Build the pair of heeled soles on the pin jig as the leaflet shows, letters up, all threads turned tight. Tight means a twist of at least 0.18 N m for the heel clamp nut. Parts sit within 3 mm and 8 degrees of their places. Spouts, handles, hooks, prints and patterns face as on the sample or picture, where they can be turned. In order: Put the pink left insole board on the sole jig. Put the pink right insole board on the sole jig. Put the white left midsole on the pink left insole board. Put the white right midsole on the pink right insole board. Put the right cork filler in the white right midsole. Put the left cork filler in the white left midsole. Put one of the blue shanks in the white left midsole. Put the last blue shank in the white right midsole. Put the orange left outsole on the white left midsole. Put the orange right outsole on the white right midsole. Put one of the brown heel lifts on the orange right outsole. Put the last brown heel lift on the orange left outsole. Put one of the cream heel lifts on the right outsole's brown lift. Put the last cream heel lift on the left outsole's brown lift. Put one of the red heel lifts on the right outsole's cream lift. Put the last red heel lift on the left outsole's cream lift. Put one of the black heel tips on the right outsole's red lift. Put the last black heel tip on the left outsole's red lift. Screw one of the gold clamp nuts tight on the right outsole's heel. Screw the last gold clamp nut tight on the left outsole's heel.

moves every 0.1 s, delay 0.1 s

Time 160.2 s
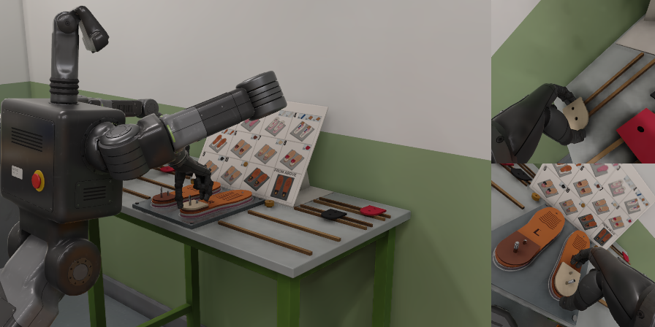C515 R464627649502600500569499573071t514503624i524590625m506590626r490541560l478540554e508548594 L435638795501600500422500438060t515489625i523414626m506415625r490460562l479461556e364579724

R528475499500501500500i500501500r500498504 L500492498r500500497l500500498
R541485500r500500502 L500484496r500500497l500500498
R551495500r500500502 L501475487
R555499500500501500500l500500501e512511454 L501471475501499500500r500499497l500499498
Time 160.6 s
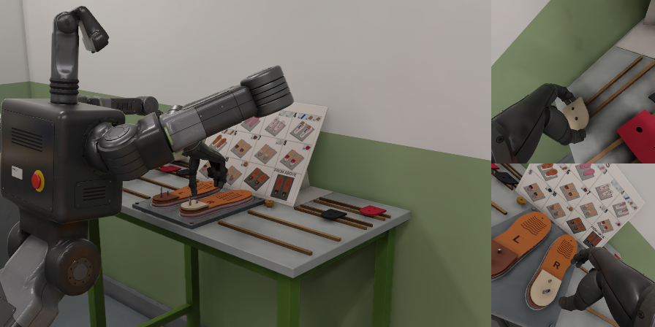C515 R478620650502600500569499572073t515503624i524591625m506591626r490540564l479539559e513547577 L436633794500600500422500438060t515490625i523415626m507415625r490460559l479461553e361577724

R556501500r500500502e508509459 L501476460500498500500
R556500500501501500500r500501501e505509463 L501485448
R556501500501501500500e503510470 L502492441499498500500
R557501500 L503495438i500507500r499499499l500499499
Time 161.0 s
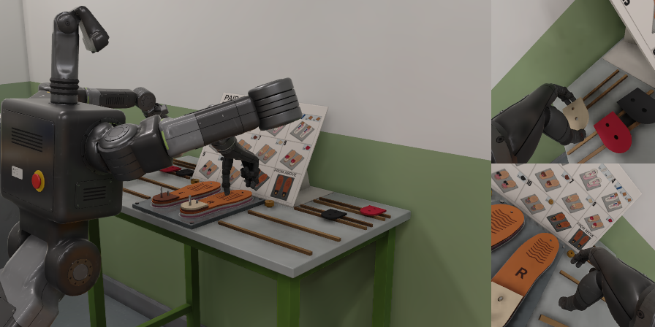C515 R501621650501600500570499571073t515503624i524591625m506591626r490540566l479539560e515551562 L436626775500600500423501436060t515490625i523415626m507415625r490459557l479460552e348570724

R557501501500501500500 L504495438500498500500
R556501501 L503495439
R556501501501502500500 L503495439499498500500r500498499l500499500e492494498
R556501501 L502495439e494492498
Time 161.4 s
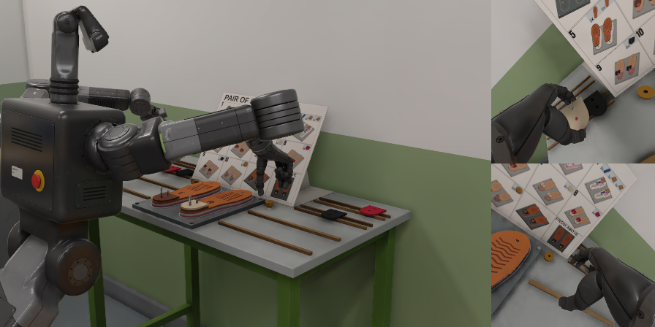C515 R523622650501600500571500570073t515503624i524591625m506591626r490540566l479539560e516555556 L437625751501600501425501434060t515490625i524415626m507415625r490458556l478459551e340567722

R555501500 L503495440499499501500
R555501501500501500500 L503495440500498500500
R555502501 L503496440
R555500502e503505512 L503495440499498500500
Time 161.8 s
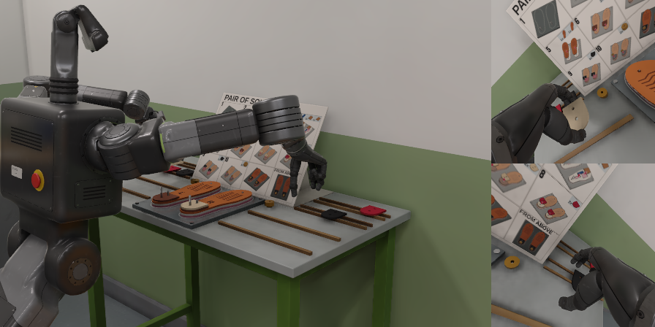C515 R543622651500600500572500569073t515503624i524591625m506591626r490540566l479539560e516557556 L438623731501600501427501432060t515490625i524415626m507415625r490457556l478458551e341566722

R555500501501501499500e502504515 L502495440
R555500500 L502495440499498501500e528490502
R555501500500502500500 L502495440e534489501
R554501501 L502495441500498500500e539489500
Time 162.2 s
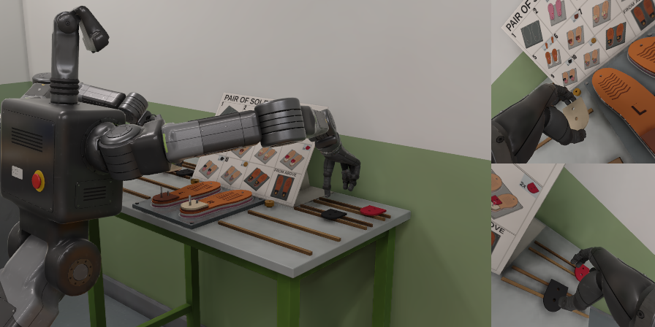C515 R565623651500600500573500568073t515503624i524591625m506591626r490540566l479539560e517559562 L439622707500600500428501430060t515490625i524415626m507415625r490457556l478458551e348564723

R550504502 L502495440
R543508501501501499500 L502495441500498500500
R527512500 L502498444
R514512500 L501500449499499500500e551493489
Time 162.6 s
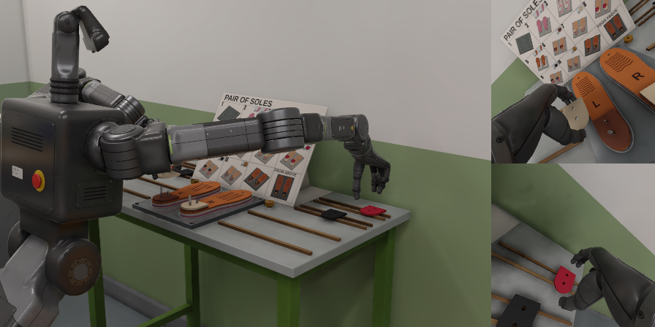C515 R584626652499600500574500567073t515503624i524591625m506591626r490540566l479539560e518565574 L440620683501600501430501429060t515490625i524415626m507415625r490457556l478458551e365560722

R503507500 L500503464499499500500
L499506479
L499505492
hold
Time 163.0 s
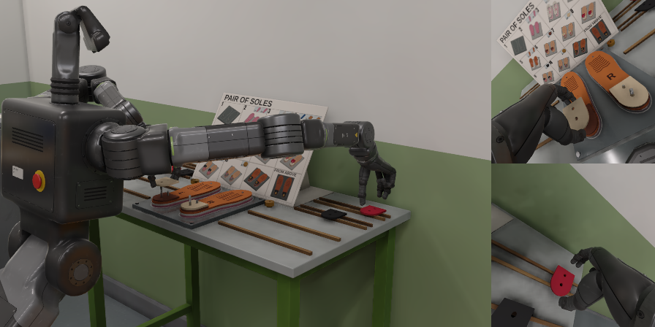C515 R587629652500600501574500567073t515503624i524591625m506591626r490540566l479539560e518569577 L441622670501600500431501428060t515490625i524415626m507415625r490457556l478458551e381558718

hold
hold
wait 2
R498498500 L498500501
R497497501 L497500501
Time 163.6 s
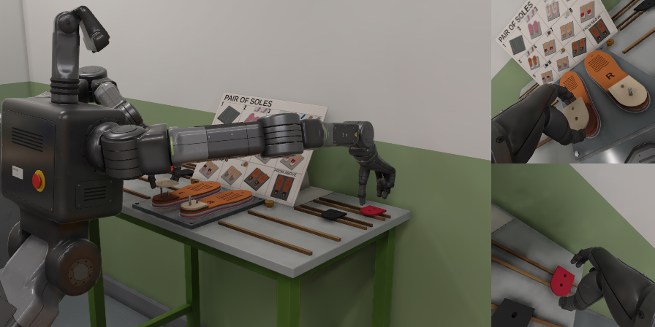C515 R587629652500600501574500567073t515503624i524591625m506591626r490540566l479539560e518569577 L441622670500600500431500428060t515490625i524415626m507415625r490457556l478458551e382559718

L497500501
hold
hold
hold
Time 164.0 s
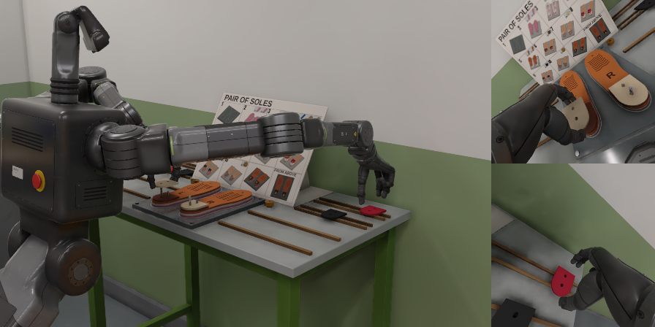C515 R586629652500600501574500567073t515503624i524591625m506591626r490540566l479539560e518569577 L440623671500600500431500428060t515490625i524415626m507415625r490457556l478458551e382559719

hold
L498500499
L498501499500499499500
L498502499
L499504500
L499506500
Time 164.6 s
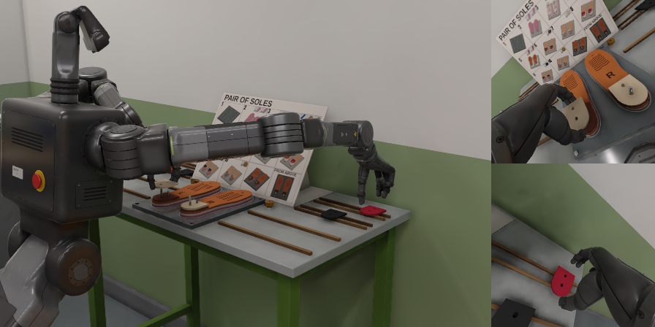C515 R586629652500600501574500567073t515503624i524591625m506591626r490540566l479539560e518569577 L440623670501600500431501427060t515490625i524415626m507415625r490457556l478458551e382560719

L499505500
hold
hold
hold
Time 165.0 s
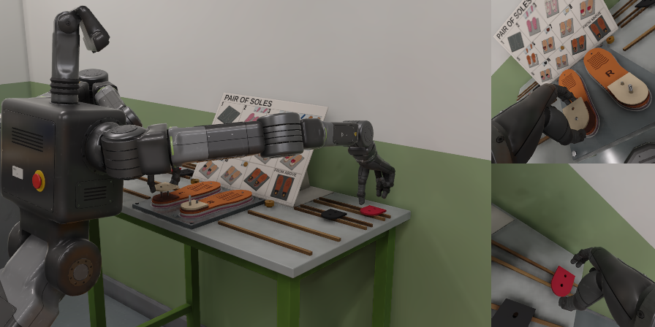C515 R586629652500600501574500567073t515503624i524591625m506591626r490540566l479539560e518569577 L440625670501600500431501427060t515490625i524415626m507415625r490457556l478458551e383561719

R499506500t500503500i500499500m500499499 L498500500499501500500
R499513499499499499500t500508500i500496500m500497499r500500499l500500499 L498502500
R498519499t500502500i500499500m500499500r500500501l500499500 L498507500
R498517500i500499500m500499500 L499511500
R499513500 L499513500
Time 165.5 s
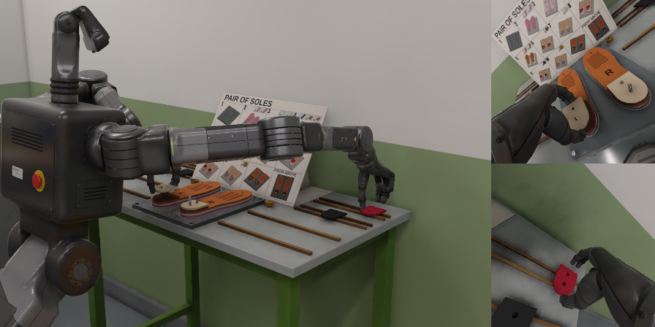C515 R586633652500600500574500568066t515508624i524588625m506589625r490540565l479539559e518571577 L440627670501600499431500428060t515490625i524415626m507415625r490457556l478458551e382562719

R499507499t500503500i500497500m500497500 L499511500t500489499i500505500m499506499
R499502499t500505500i500495500m500495500l500501500 L498507500500500499500t500496500i500502500m500502500
Rt500505500i500495500m500495500 L498503499t500501500i500499500m500499500
R498499500t500505500i500495500m500495500 Lt500501500i500498500
